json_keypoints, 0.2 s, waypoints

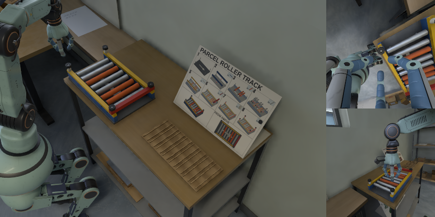R 238 257 189, 0 1 -100, 73 -68 -1, 40, tips 0 -28 146, 24 14 146, -24 14 147. Base. Camera 155 -1009 1108, 28 60 -75, 90 -43 0
{"arm": {"points": [238.2, 255.8, 309.4, 216.5, 277.6, 189.6, 260.0, 237.0, 189.1], "thumb": [0.0, -27.7, 146.2], "index": [24.0, 13.9, 146.2], "middle": [-24.2, 13.9, 146.8]}, "base": [0.0, 0.0, 0.000]}

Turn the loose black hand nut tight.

{"arm": {"points": [238.3, 256.0, 314.4, 216.6, 277.6, 194.6, 260.0, 237.0, 194.1], "thumb": [0.0, -27.9, 146.3], "index": [24.2, 14.2, 146.3], "middle": [-24.2, 14.1, 146.9]}, "base": [0.2, -0.2, 0.000]}
